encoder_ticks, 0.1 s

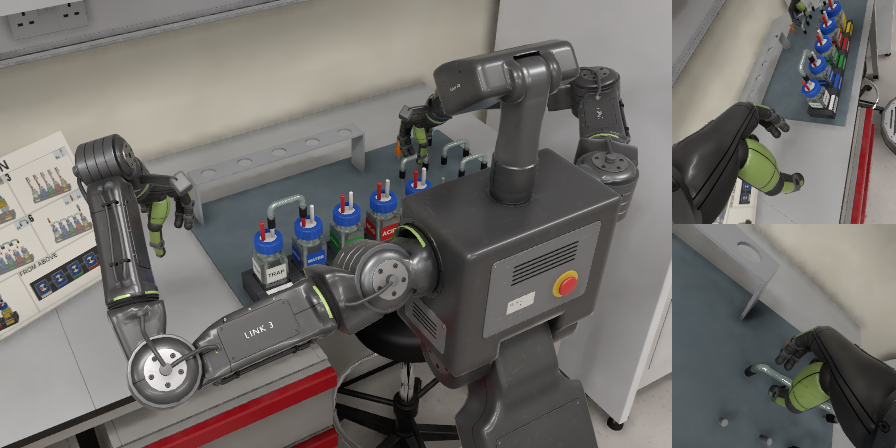R joints 93 45 -103 87 65 -54 53, 605 -237 70, -3 0 -100, 100 1 -3, 29, tips 15 25 124, 24 69 125, 6 69 125, -10 40 66, -21 39 59. L joints 151 98 -111 106 115 -98 -27, 319 428 283, -1 1 -100, -68 73 1, 60, tips 15 -9 124, 24 -85 125, 6 -85 126, -10 -40 66, -22 -40 59. Torso joints 456. Base. Camera -669 663 1038, 70 -38 -60, -49 -87 -2
3106,2562,873,3041,2788,1430,2648,29,15,25,124,24,69,125,6,69,125,-10,40,66,-21,39,59,3763,3158,786,3252,3356,928,1738,60,15,-9,124,24,-85,125,6,-85,126,-10,-40,66,-22,-40,59,456,0,0,2048

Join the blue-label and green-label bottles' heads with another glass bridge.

3106,2562,874,3041,2788,1430,2648,23,15,29,124,24,65,125,6,64,125,-10,40,66,-21,39,60,3763,3159,786,3252,3356,928,1738,60,16,-9,124,24,-85,125,6,-85,126,-10,-40,65,-21,-40,59,456,0,0,2048
